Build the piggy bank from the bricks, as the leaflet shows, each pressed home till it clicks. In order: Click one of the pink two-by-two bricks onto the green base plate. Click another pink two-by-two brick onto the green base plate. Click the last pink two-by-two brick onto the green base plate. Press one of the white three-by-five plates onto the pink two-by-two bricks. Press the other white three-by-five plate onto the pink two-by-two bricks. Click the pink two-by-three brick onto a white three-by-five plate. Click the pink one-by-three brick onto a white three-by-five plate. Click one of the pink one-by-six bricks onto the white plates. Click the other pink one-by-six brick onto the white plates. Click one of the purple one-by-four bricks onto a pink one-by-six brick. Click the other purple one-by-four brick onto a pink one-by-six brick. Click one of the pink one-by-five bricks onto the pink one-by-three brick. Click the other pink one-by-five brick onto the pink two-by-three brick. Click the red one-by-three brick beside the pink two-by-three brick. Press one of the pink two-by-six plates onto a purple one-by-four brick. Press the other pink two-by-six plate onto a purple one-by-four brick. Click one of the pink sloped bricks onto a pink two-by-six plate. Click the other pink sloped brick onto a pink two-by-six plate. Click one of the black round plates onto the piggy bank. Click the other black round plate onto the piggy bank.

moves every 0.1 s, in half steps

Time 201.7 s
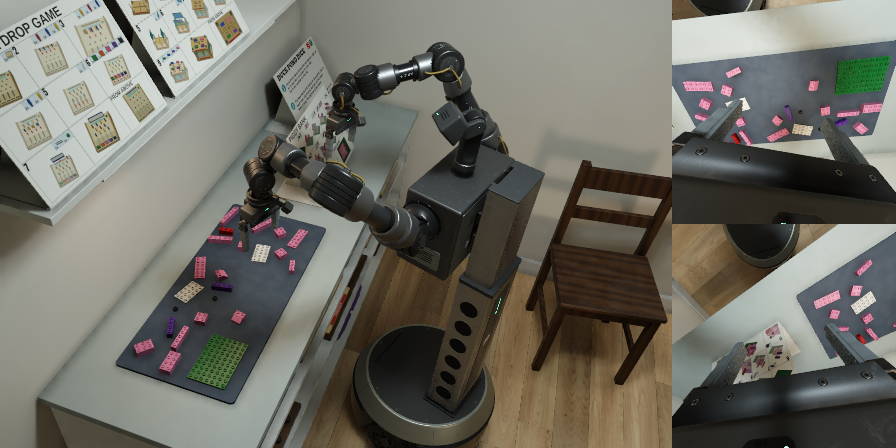C541 R518788677500600500440500420110e591712687 L463802580500600500440500420110e512724540

hold
E490493
E465477
E432454
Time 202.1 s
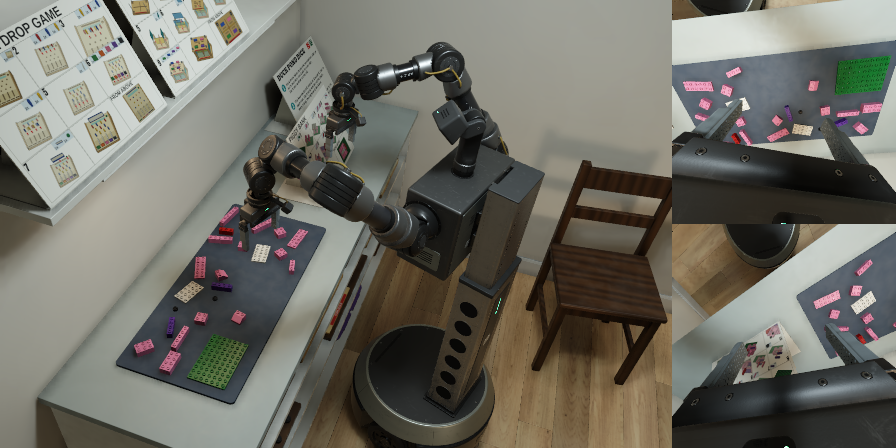C541 R518788677500600500440500420110e591712687 L463802580500600500440500420110e512724540

E401433
E383421
E384421
E402434
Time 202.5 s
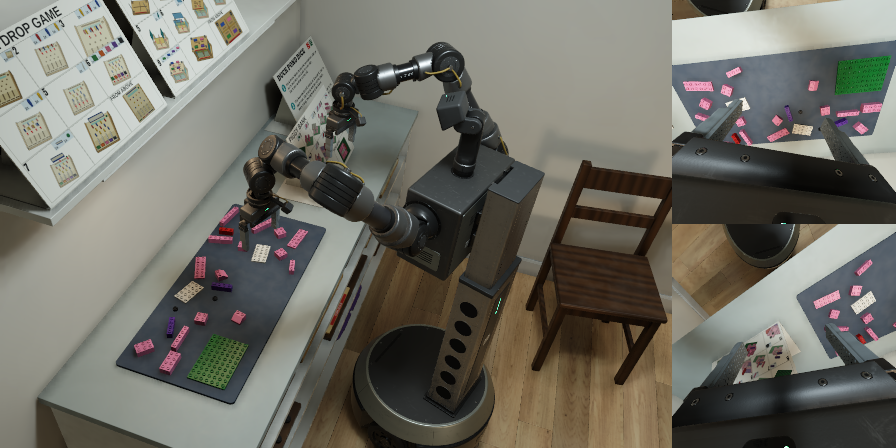C541 R518788677500600500440500420110e591712687 L463802580500600500440500420110e512724540

E435456
hold
hold
hold
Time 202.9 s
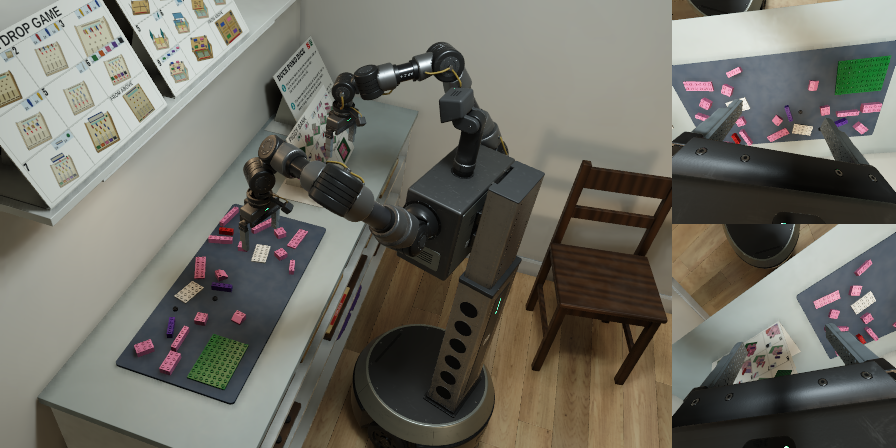C541 R518788677500600500440500420110e591712687 L463802580500600500440500420110e512724540

hold
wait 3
R500494500 L500494500
R500484500e500484500 L500484500e500484500
R500472500e500470500 L500472500e499470498
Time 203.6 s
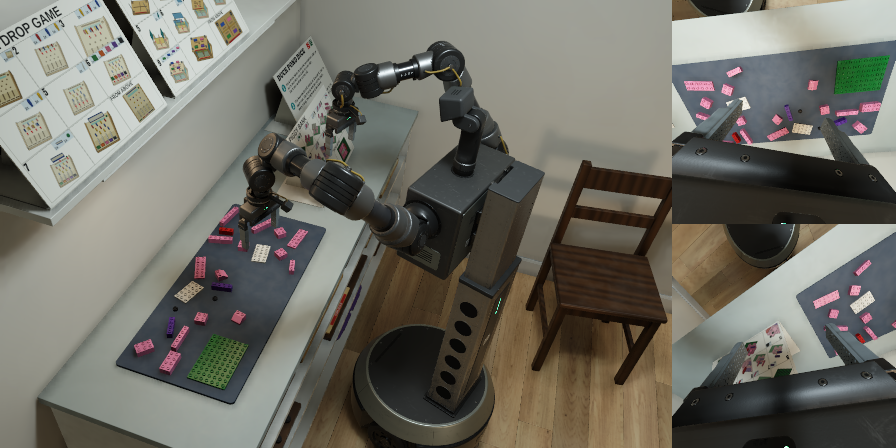C541 R518785677500600500440500420110e591711687 L463799580500600500440500420110e512723540

R503460501e500458500 L503460501e499460498
R503450501e502456499 L503450501e503454501
R500446500e502454499 L500444500e504450502
R500448500e502454499 L500448500e502452503
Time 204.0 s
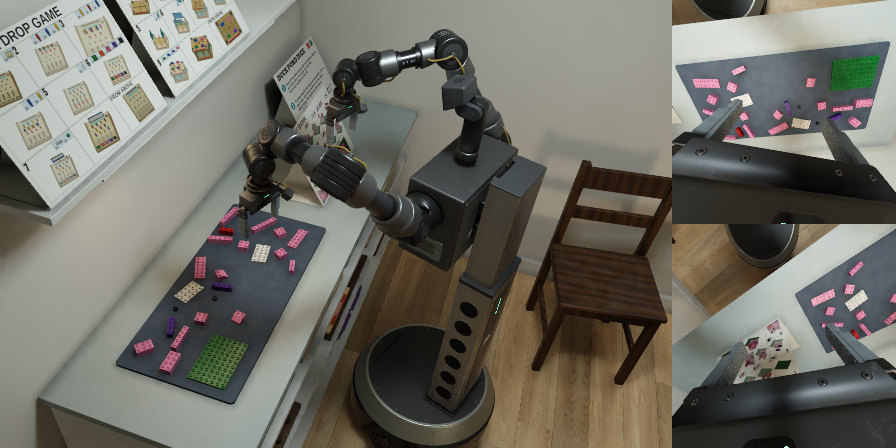C541 R518775677500600500440500420110e592702687 L463789580500600500440500420110e512713540

R501454502e500456500 L500454500e501456502
R500458500e500458500 L500458500e500458500
R500458500e500458500 L500456500e500456500
R502460499e500458500 L501460502e499458498
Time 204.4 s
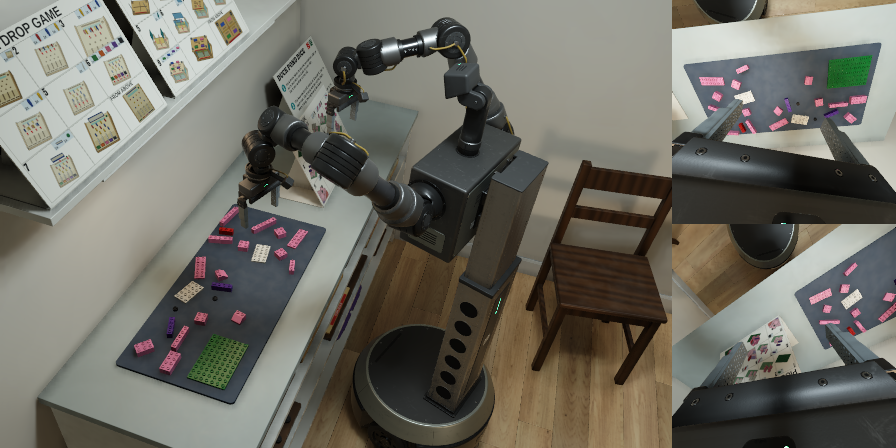C541 R518766677500600500440500420110e592693687 L463780580500600500440500420110e513704540

R503460501e500458500 L501460502e500458500
R500458500e500458500 L500458500e500458500
R500456500e500458500 L500456500e500458500
R500460500e500458500 L500458500e499460498
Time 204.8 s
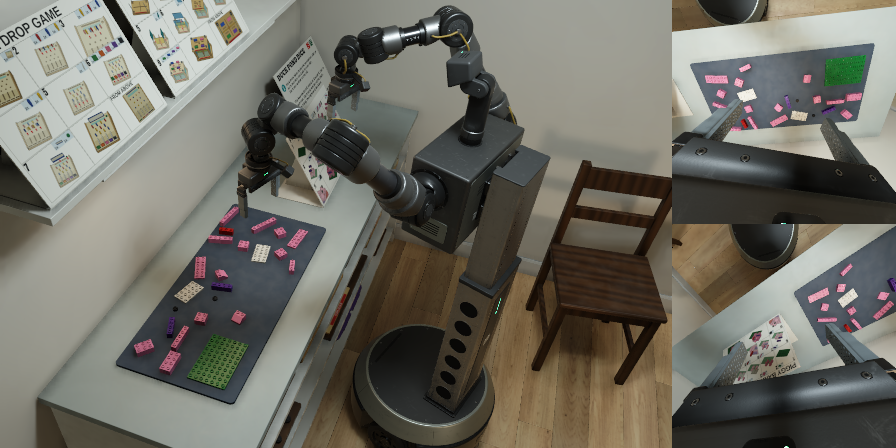C541 R518757677500600500440500420110e592684687 L463771580500600500440500420110e513695540

R500458500e500458500 L500458500e500458500
R501458502e500458500 L500458500e500458500
R501460502e499458503 L501460502e499458498
R501468502e498460504 L503468501e495464496
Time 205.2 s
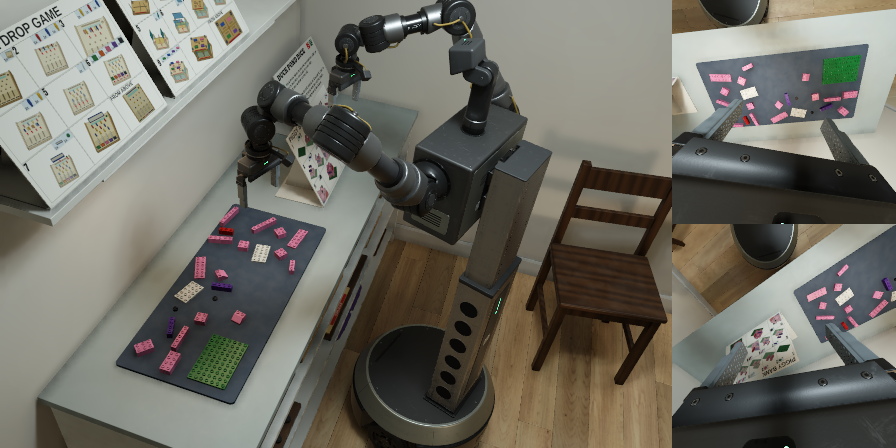C541 R518749677500600500440500420110e592675687 L463763580500600500440500420110e512686540

R500480500e497470502 L502480499e495474496
L500494500
hold
hold
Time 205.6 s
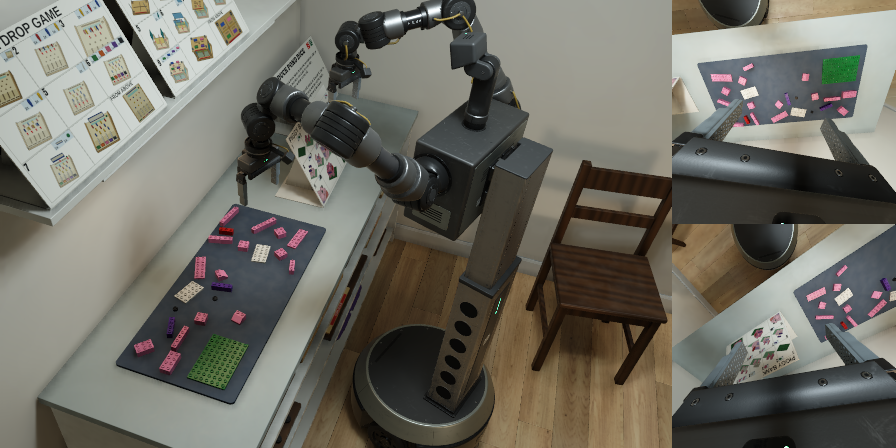C541 R518747677500600500440500420110e591671687 L463762580500600500440500420110e512683540

hold
hold
hold
L501498497
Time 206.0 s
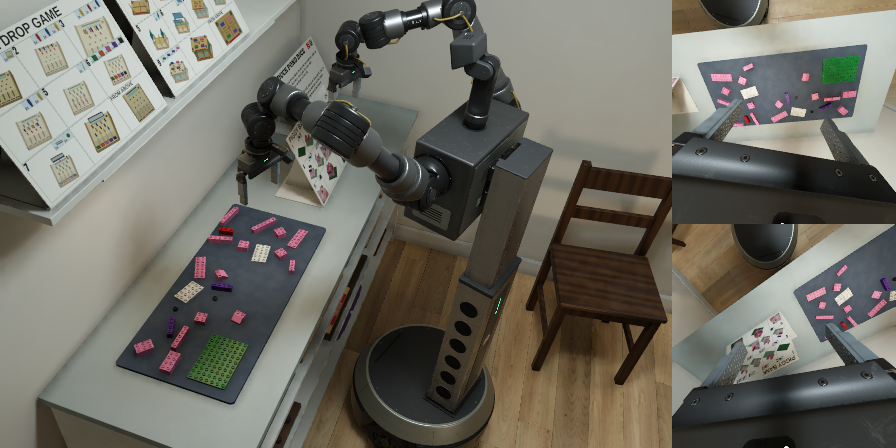C541 R518747677500600500440500420110e591671687 L463761580500600500440500420110e512683540

L499498491
L497496480499500503500
L495496468498502504500e517494490
L494494455496502505500e523490488
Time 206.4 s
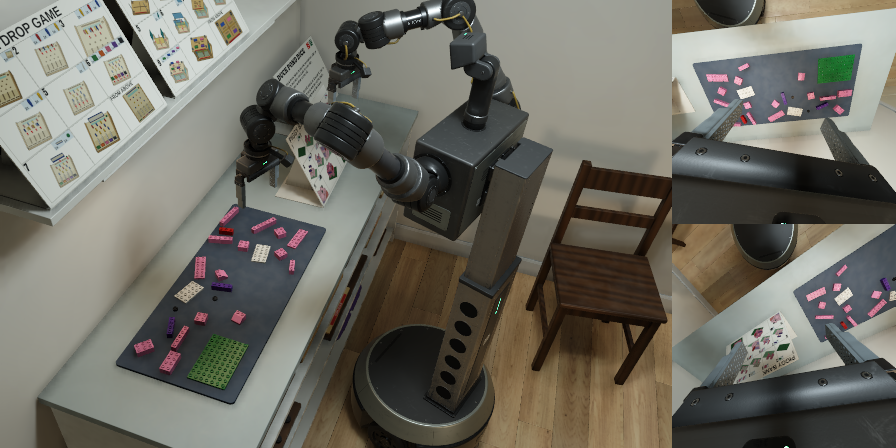C541 R518747677500600500440500420110e591671687 L462761575498600499439498421110e513683538

L495492442495502508500e528492481
L495492430495504508500e533494473
L497492418494504509500e539494472
L500492404494502509500e544494469
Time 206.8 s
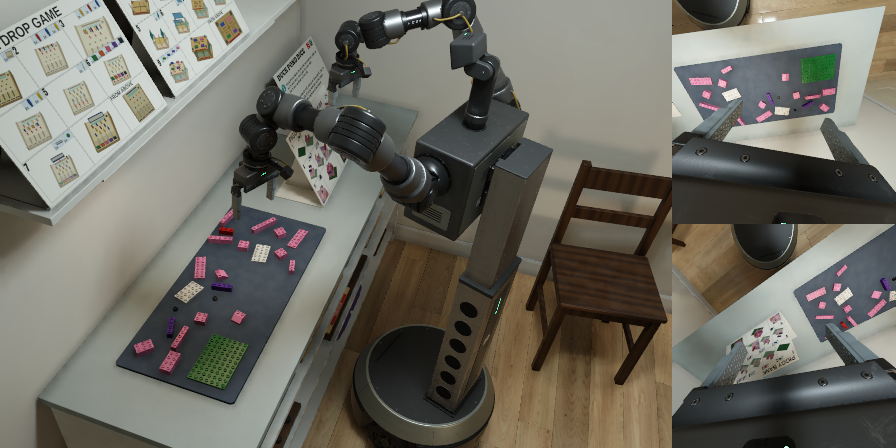C541 R518747677500600500440500420110e591671687 L461759560493600496438492422110e520682533

L508494394492502507500e550496463
L515498383492504507500e553498461
L525502375491504505500e560504456
L535508369491502505500e563508453
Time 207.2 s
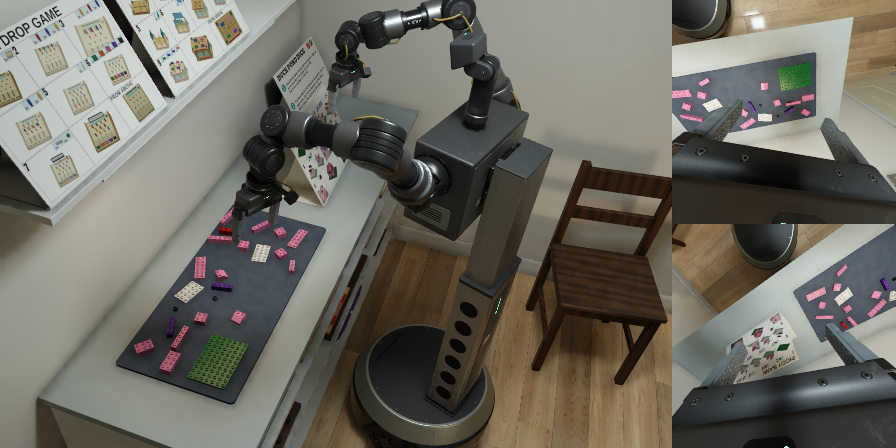C541 R518747677500600500440500420110e591671687 L465759535488599492437486424110e531682524

L545518365492502502500e566514451
L558528364494504501500e569520448
L569538367495504499500
L579550372495504496500
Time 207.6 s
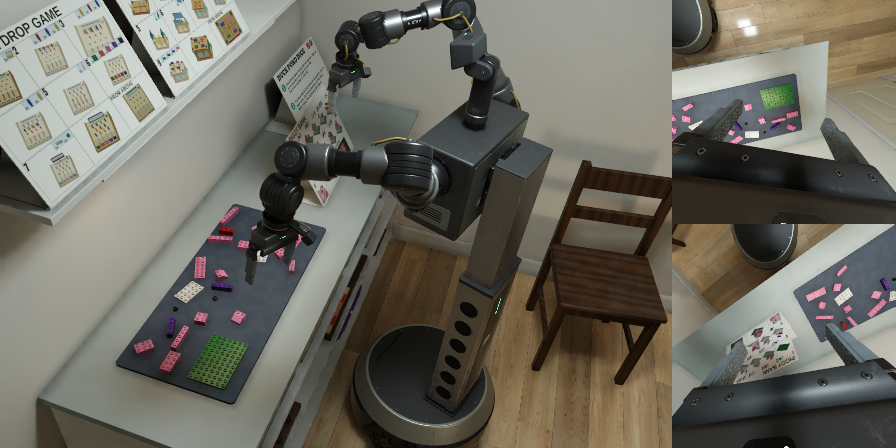C541 R518747677500600500440500420110e591671687 L477766507488599489435483426110e546686513

L591564379499506494500
L599574393500506493500
L604586406504508491500
L608596423505510490500e565560456
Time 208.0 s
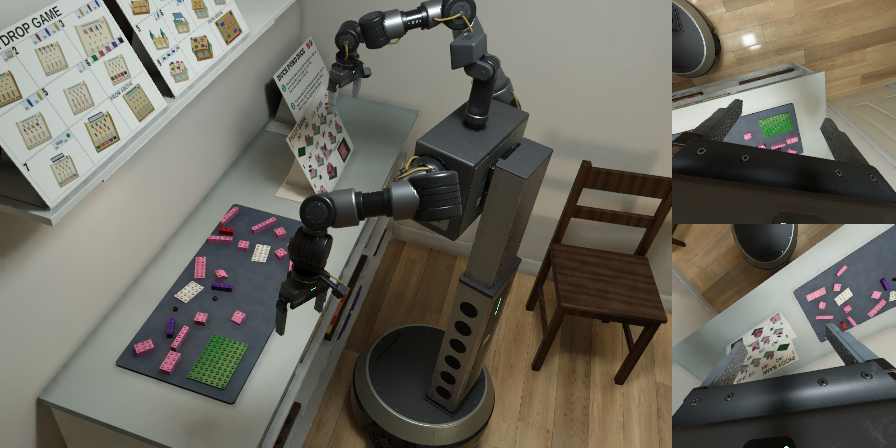C541 R518747677500600500440500420110e591671687 L498783486492599492430489430110e561695503

L610604438507512489500e563568457
L605608453507518489500e559570462
L598612464508526490500e552572466
L586612476508536493500e547574469
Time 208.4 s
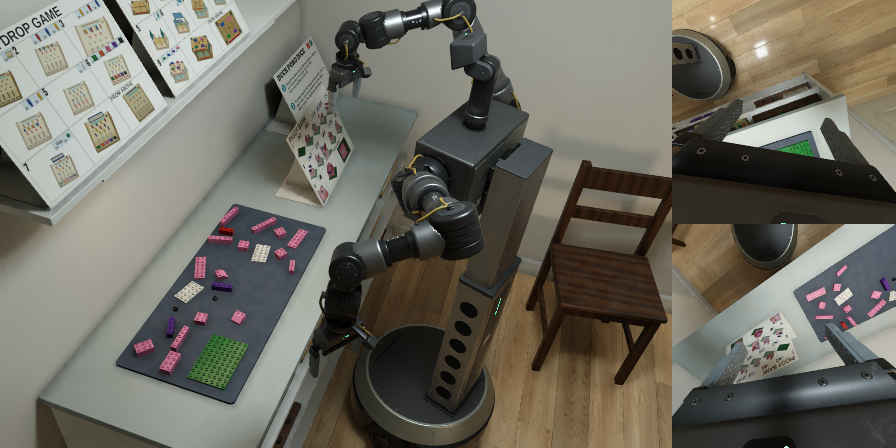C541 R518747677500600500440500420110e591671687 L519806476498600499419498441110e573710494

L568602485504542495500e537568475
L550586490501544497500e529560482
L536572494501544497500e522552486
L528560497500540500500e517544490
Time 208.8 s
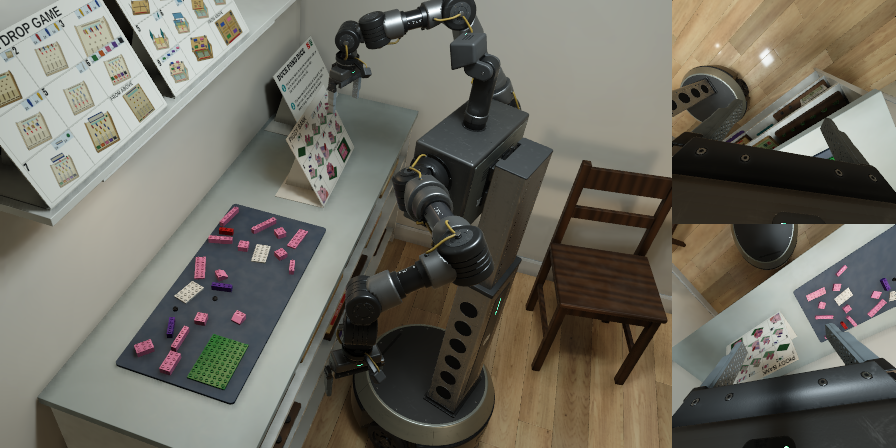C541 R518747677500600500440500420110e591671687 L529824475500600501405500470110e580724490

L521550499500536500500e514538492
L518542499498530501500e513532494
L513536499497526499500e504526495
L509526499499520498500e507522496
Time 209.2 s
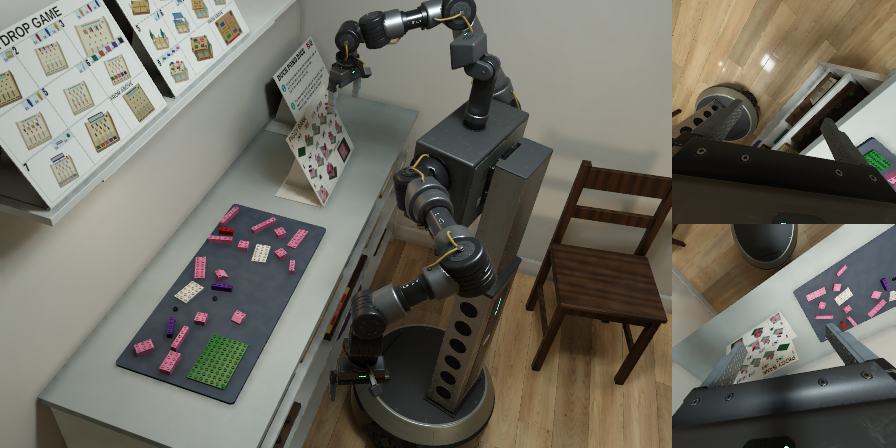C541 R518747677500600500440500420110e591671687 L532833474500600500400500491110e582731489

L505518501500514500500e503514498
L503510501500508500500e502506499
L503504501
hold
hold
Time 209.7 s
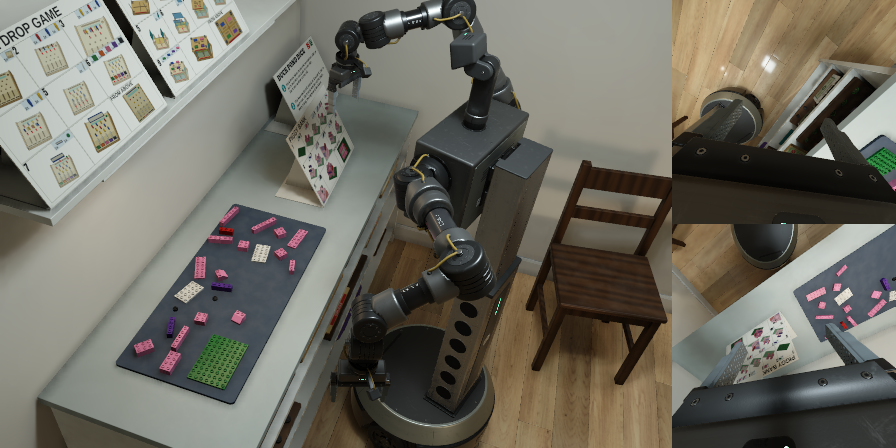C541 R518747677500600500440500420110e591671687 L533835474500600500400500496110e583733488

hold
B500500499
B500500494
B500500486
B500500476
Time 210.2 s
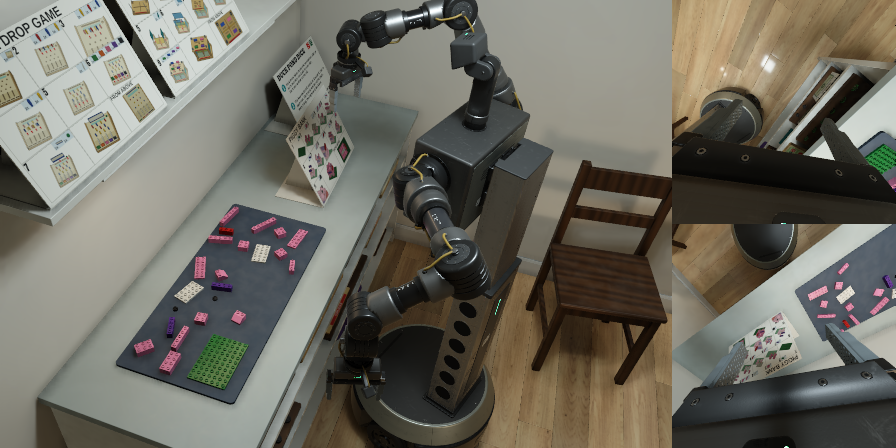C541 R520747680500600500438500422110e592671687 L529835476500600500400500498110e580733489

L498498504 B500500469
R502500503 B500500462
L498498501500502500500 B500500455
R501500502 L500500500 B500500448
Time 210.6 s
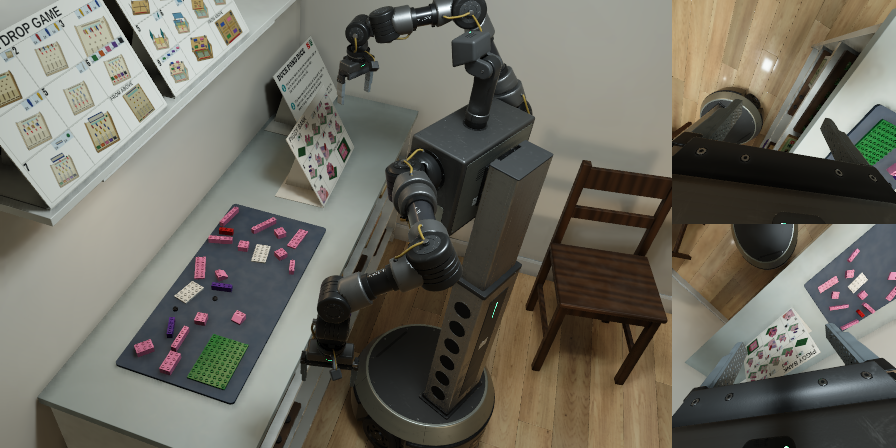C541 R528747691500600500429500430110e600671690 L511835489500600500401500511110e566733494

B500500442
L500500503 B500500436
B500500431
R503500503 B500500427
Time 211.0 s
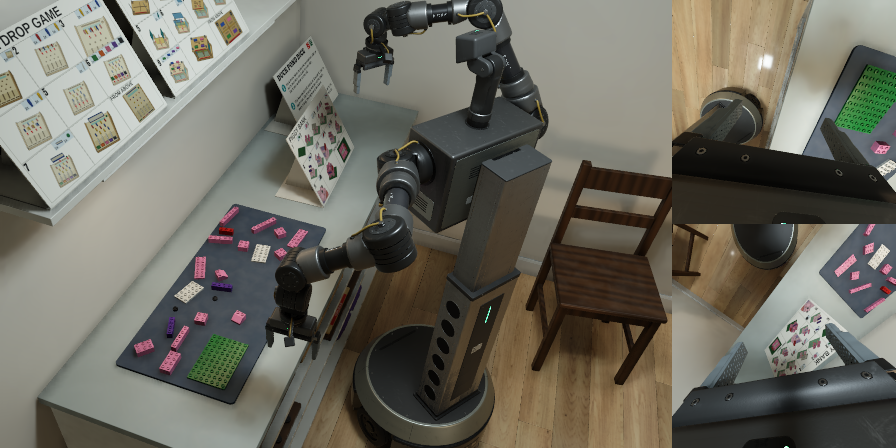C541 R543747708500600500416500445110e613671692 L488835512500600500405500530110e543733506

B500500423
B500500420
L500498500 B500500418
B500500417
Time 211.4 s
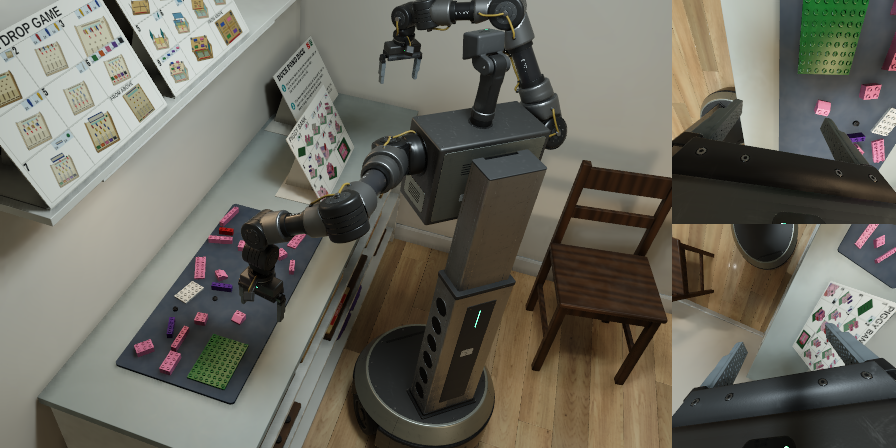C541 R566747723500600500406500467110e630671691 L465835546500600500415500552110e517733527

B500500416
L502500501 B500500416
B500500416
B500500418
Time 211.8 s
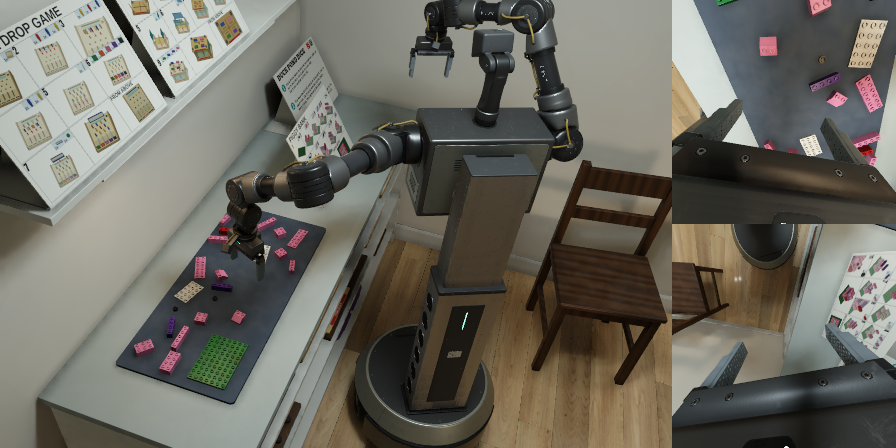C541 R593747733500600500400500491110e647671686 L451835587500600500430500572110e497733555

B500500421
B500500425
B500500429
B500500433
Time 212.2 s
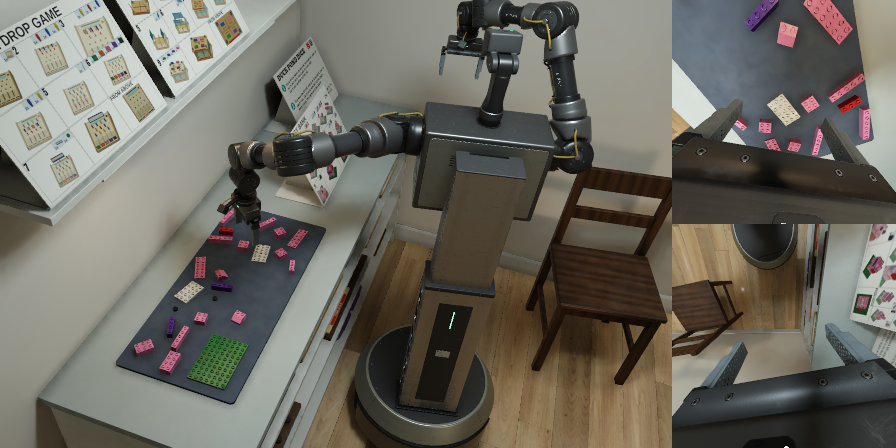C541 R619747736500600500401500513110e661671678 L448835625500600500448500585110e485733584

B500500438
R500500500 B500500445
L500500498 B500500451
B500500458
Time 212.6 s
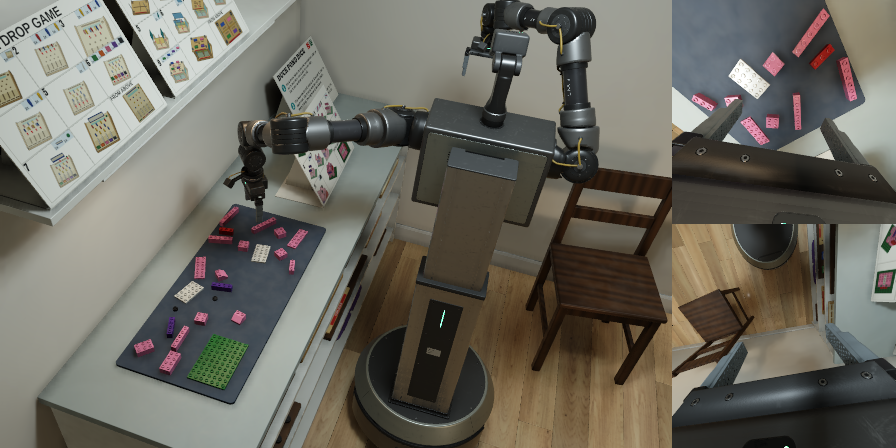C541 R637747734500600500404500529110e670671670 L451835652500600500462500593110e481733607

L500500498 B500500464
B500500472
L500498498 B500500481
R498498499 B500500489
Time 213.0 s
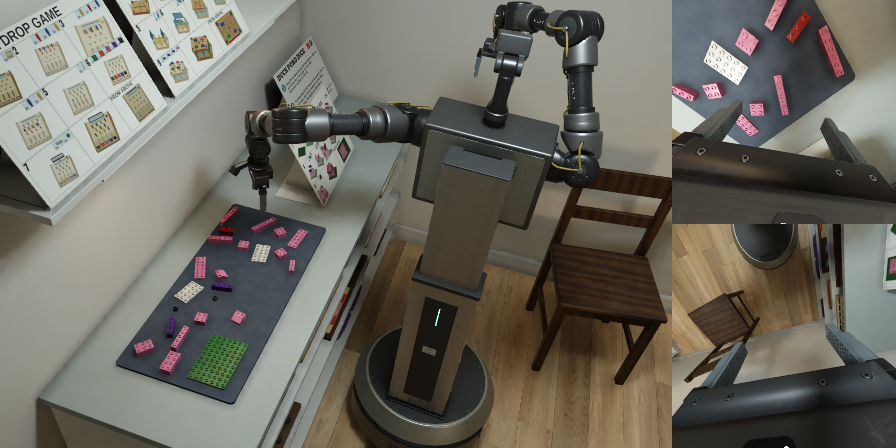C541 R645747732500600500407500536110e674671665 L453834664500600500470500595110e480733619

L499500496 B499500495
B492500499
B480500501
R498498494 B467500501
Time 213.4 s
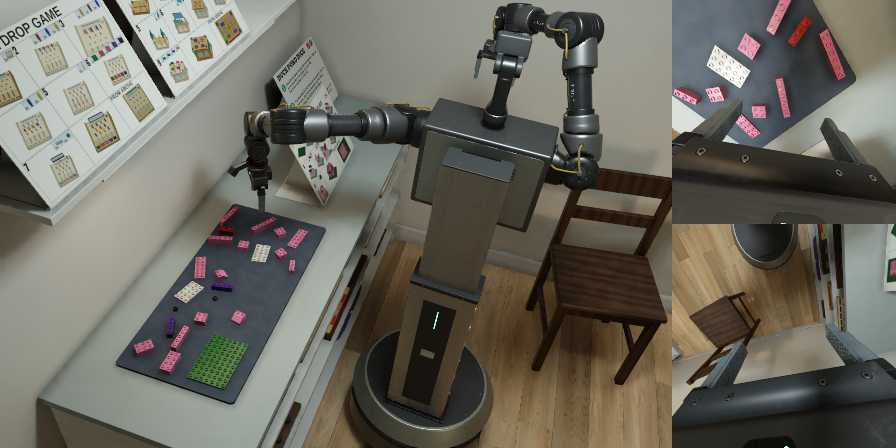C541 R644748729500600499407500537110e673671661 L452835661500600499470501595110e479733617

B455500501
B446500501
B441500500
B438500500
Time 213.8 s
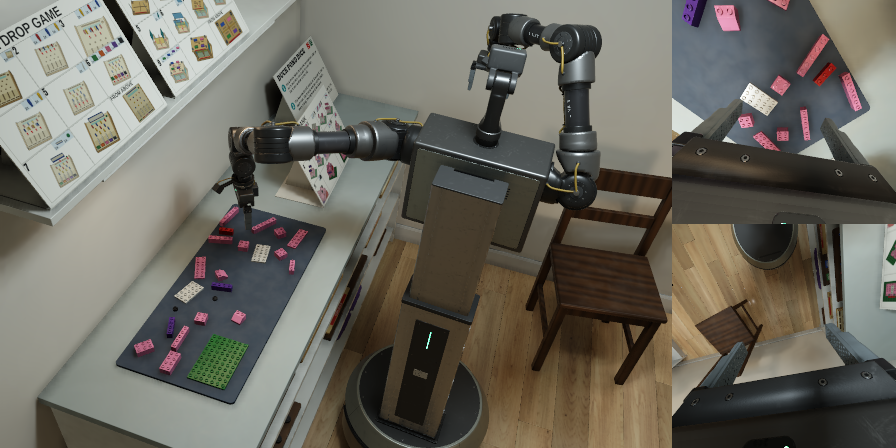C541 R635747705500600500407500537110e665671641 L443835637500600500470500595110e471733596

B436500500
B437500500
B442500500
B449500500
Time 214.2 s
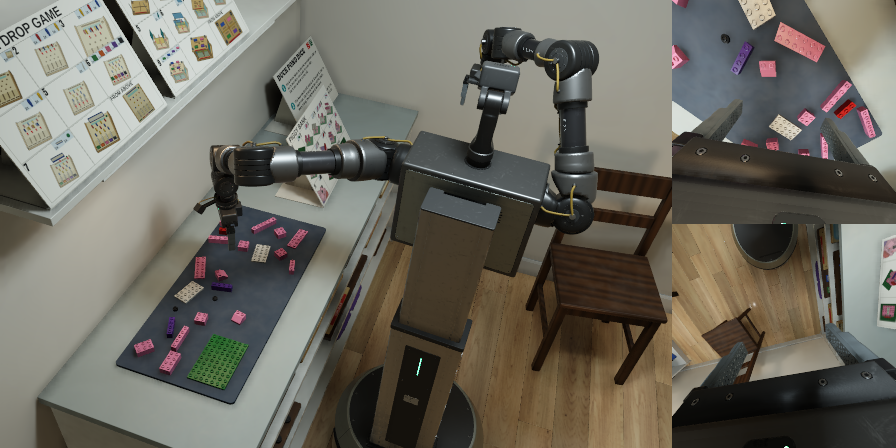C541 R625747680500600500407500537110e655671616 L433835613500600500470500595110e461733571

B459500500
B471500500
B484500500
B495500503
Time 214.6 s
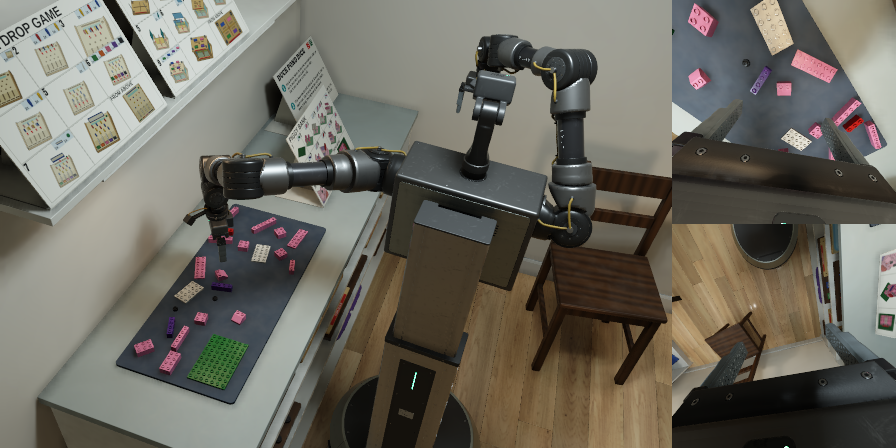C541 R621747670500600501407500537110e650671604 L429835603501600500470500595110e456733559

B500500511
B500500524
R498500499 L499500496500498500500 B500500539
B500500551
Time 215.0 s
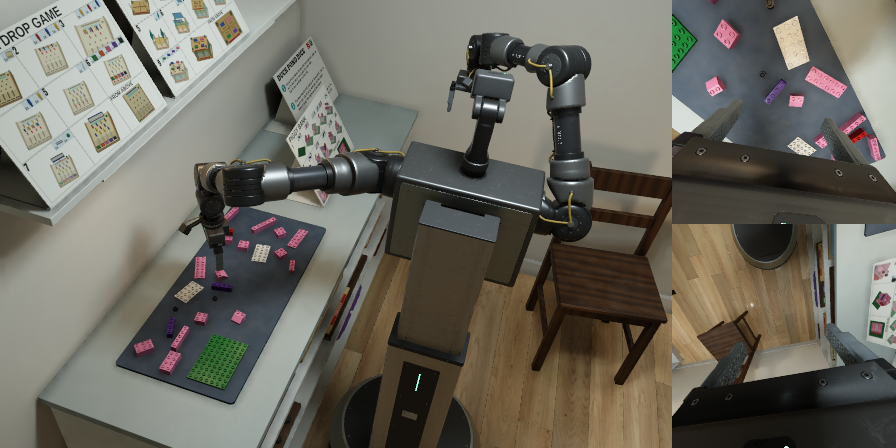C541 R612747674500600500404500529110e647671607 L427834589500600500461500592110e457733550

R495498495 L496502493 B500500561
L500500498 B500500567
R500500502 B500500573
L502498500 B500500576
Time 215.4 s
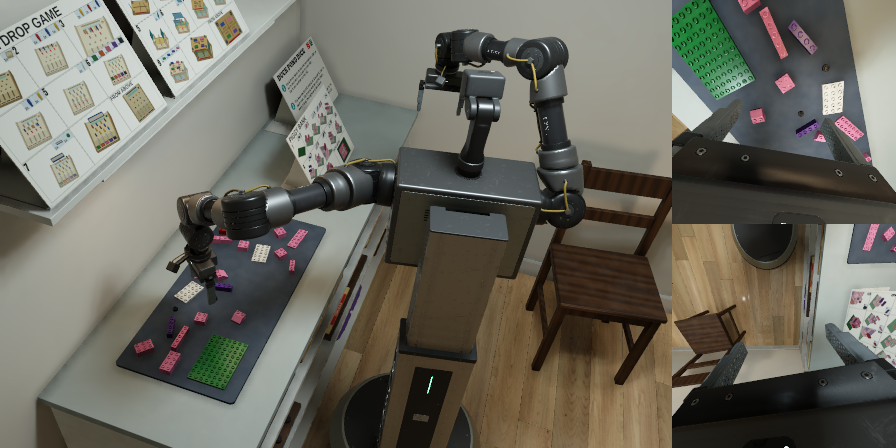C541 R588747675500600500400500508110e637671617 L424835554500600500443500582110e462733523

B500500576
B500500572
B500500568
B500500561
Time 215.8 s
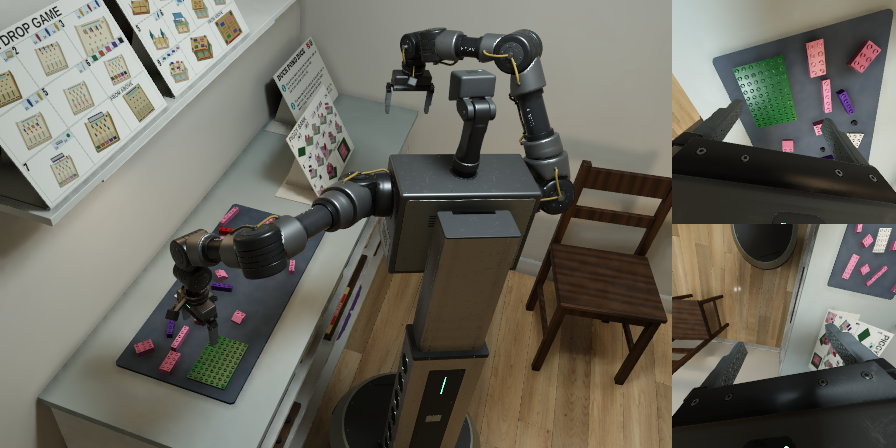C541 R564747670500600500401500487110e623671624 L429835518500600500427500568110e473733495

L502498502 B500500551
B500500539
L501498502 B500500525
R504500501 L499500504 B500500511
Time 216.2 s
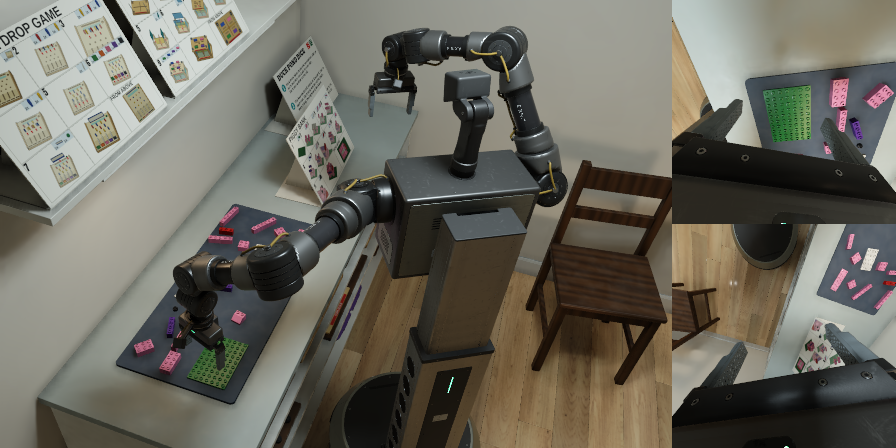C541 R553747667500600500403500477110e615671628 L434835501500600500420500560110e482733481

L498500506
hold
R501500503 L502498501
hold
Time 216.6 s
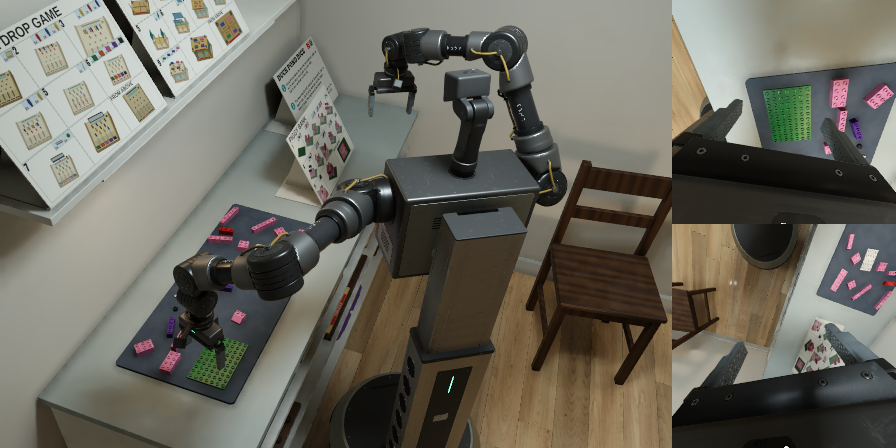C541 R553747667500600500403500477110e615671628 L434835502500600500420500560110e482733481

hold
hold
hold
E501501
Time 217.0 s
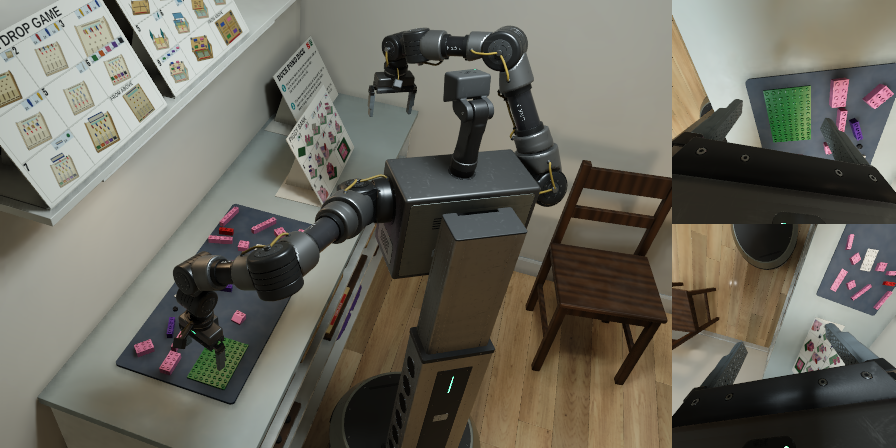C541 R553747667500600500403500477110e615671628 L434835502500600500420500561110e482733481

E512506
E535517
E567533
E599549
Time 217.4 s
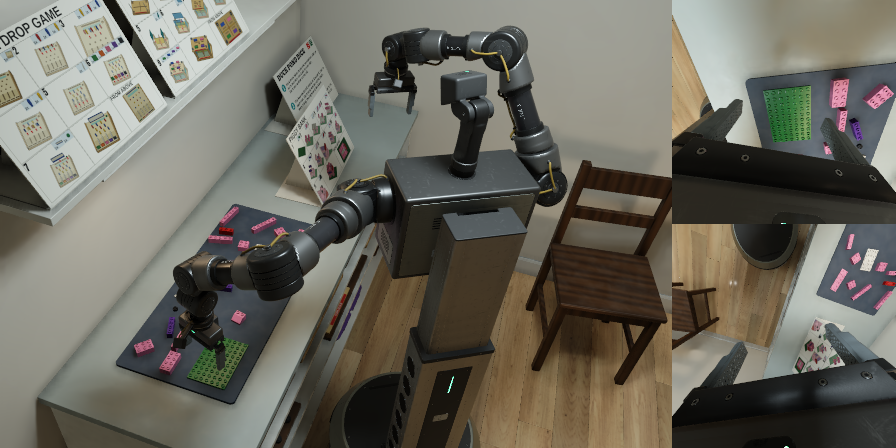C541 R553747667500600500403500477110e615671628 L434835502500600500420500561110e482733481

E626563
E644571
E652575
E648573
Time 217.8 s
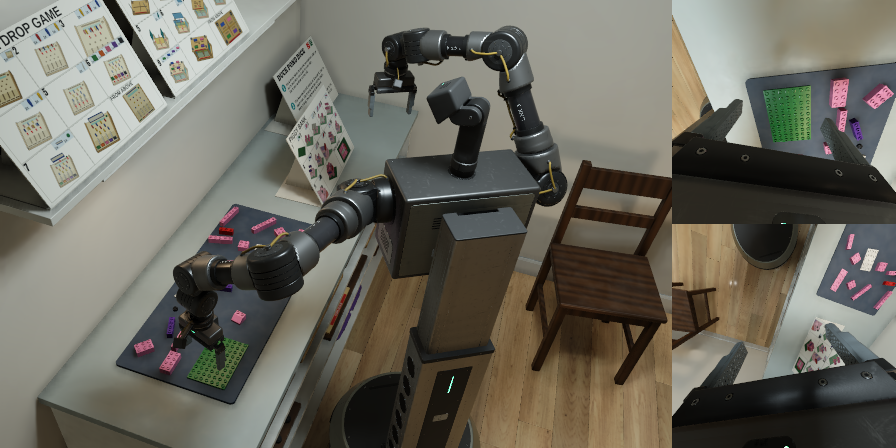C541 R553747667500600500403500477110e615671628 L434835502500600500420500561110e482733481

E634566
E610554
E577538
hold
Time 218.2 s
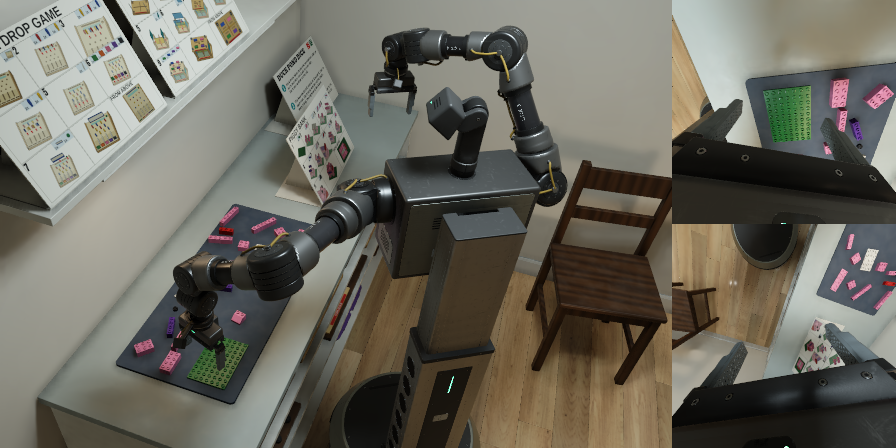C541 R553747667500600500403500477110e615671628 L434835502500600500420500561110e482733481

hold
hold
hold
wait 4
L500500502
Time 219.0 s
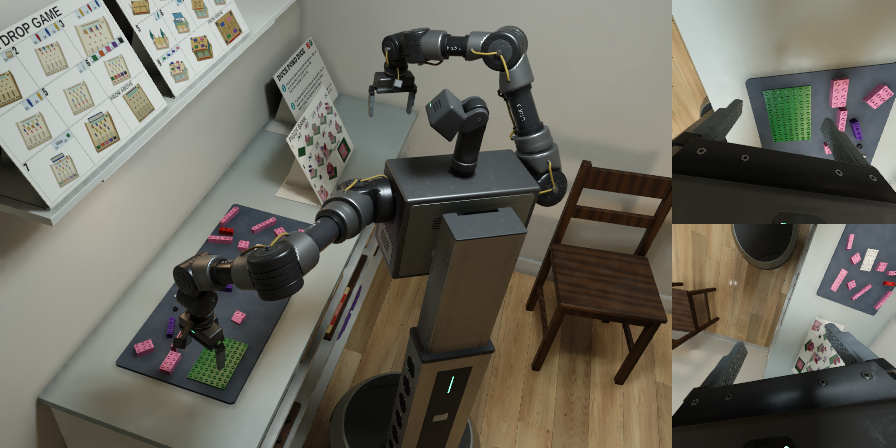C541 R553747667500600500403500477110e615671628 L434835502500600500420500560110e482733481

L498502510500498500500
L495506520500496500484
L493514536500490500500
L488520552500486500460
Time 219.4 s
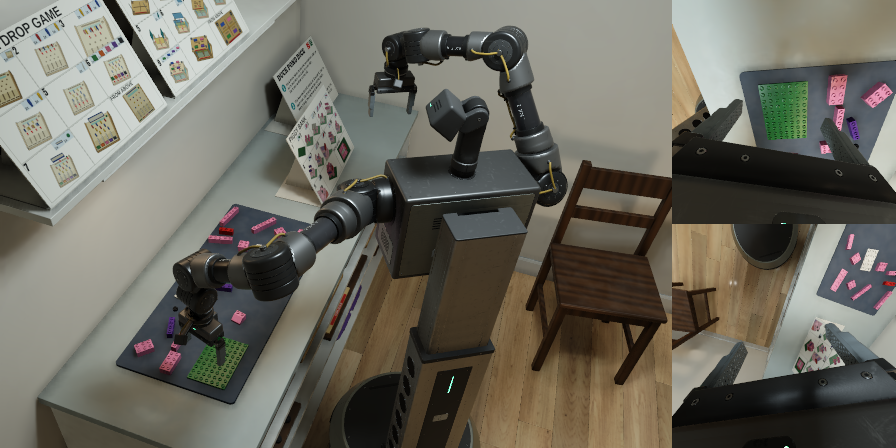C541 R553747667500600500403500477110e615671628 L433837507500600500417500556110e479734482

L484526569500482500460
L479532583500480500460
L477536595500478500500e439544538
L476538601500476500460
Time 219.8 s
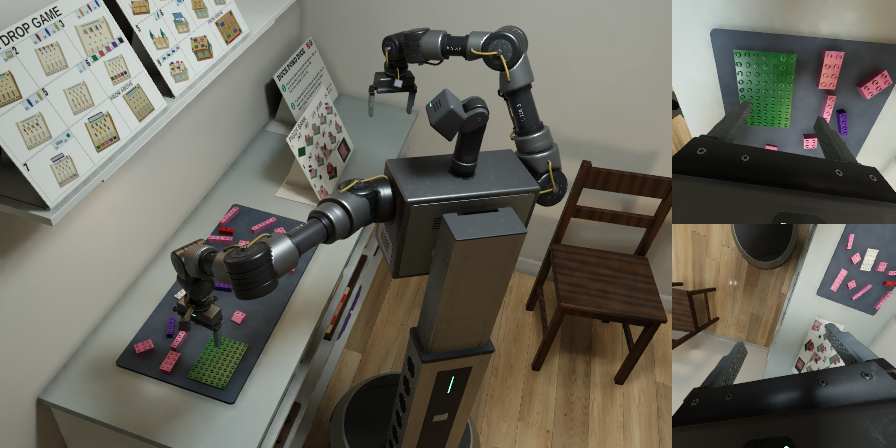C541 R553747667500600500403500477110e615671628 L429843525500600500410500543082e468741488

L476540603500474500460
L476540603500474500471
L479534595500476500500
L479530587500478500500e446532564
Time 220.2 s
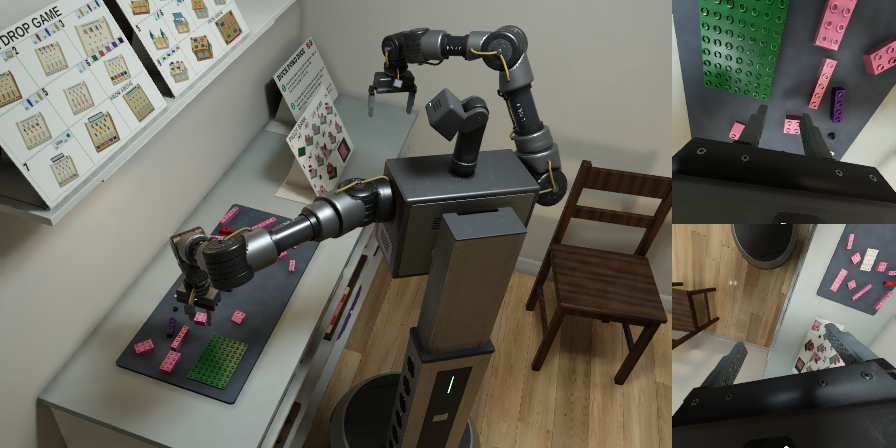C541 R553747667500600500403500477110e615671628 L424852546501600500403501526046e454749501

L484526567500482500500e460530553
L488524552500488502500
L493522534500492502500
L495520520
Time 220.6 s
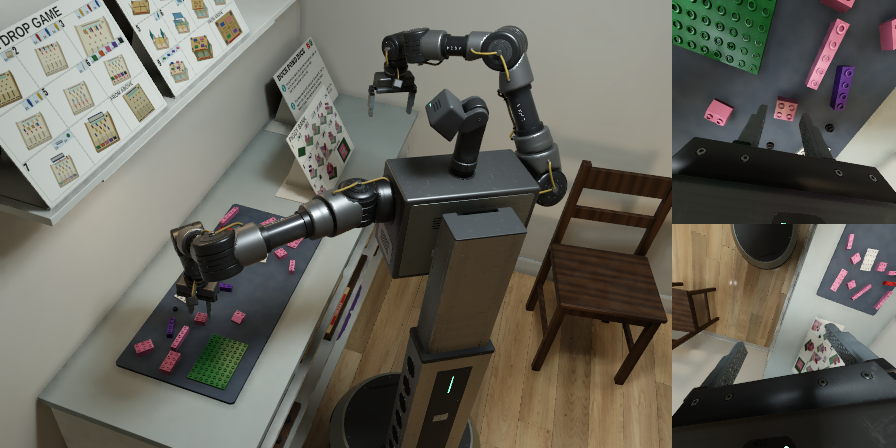C541 R553747667500600500403500477110e615671628 L421857555500600500402500518046e447753511

L498514510502498500500
L500508504
L502504500
L502500500500500500500
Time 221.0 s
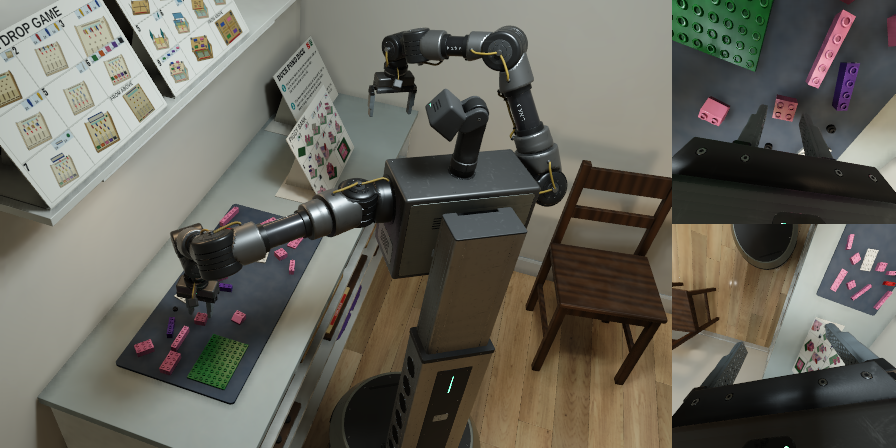C541 R553747667500600500403500477110e615671628 L421859556500600500401500517046e446754513

hold
L500500500
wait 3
L500508500
L500518500
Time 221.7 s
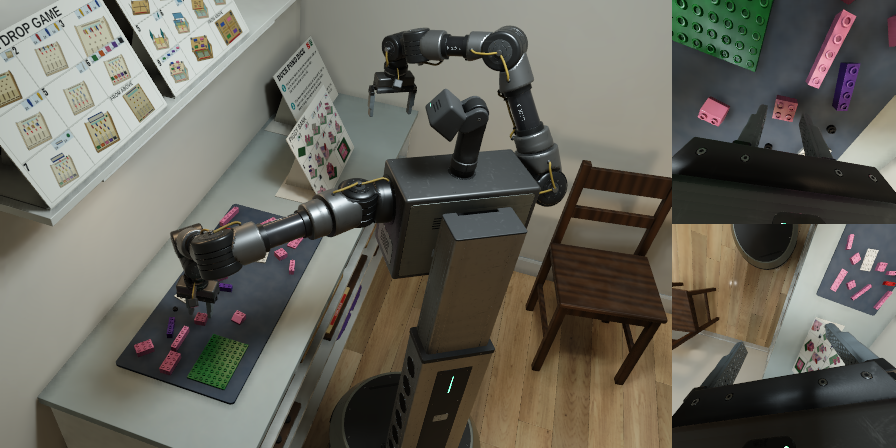C541 R553747667500600500403500477110e615671628 L421859556500600500401500517046e446754513

L500524498
L498522500
L498518500
L500512500
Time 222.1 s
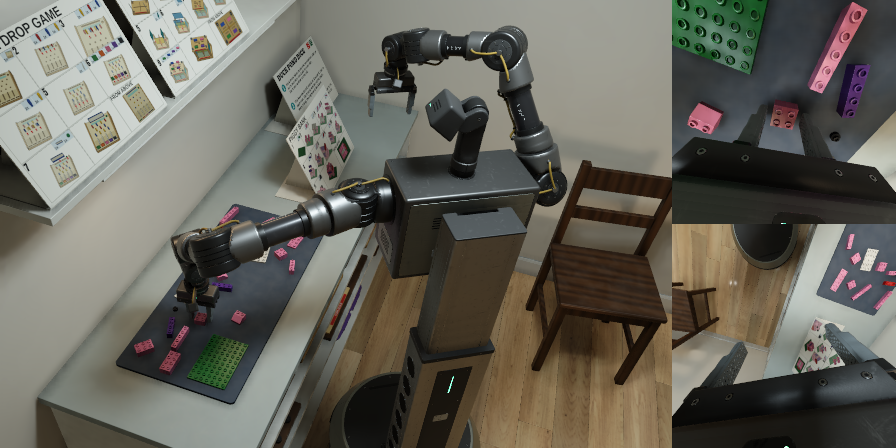C541 R553747667500600500403500477110e615671628 L421864556500600500401500517046e444755515

L500506500
hold
hold
L502498500498500500460
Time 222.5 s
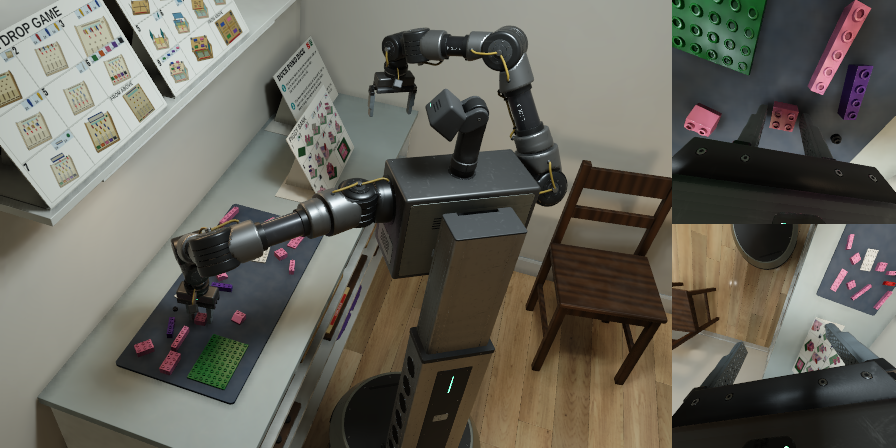C541 R553747667500600500403500477110e615671628 L421865556500600500401500517046e444755516

L502500500498500500460
L500500500500500500460
L500500500500500500460
L500498500500500500469
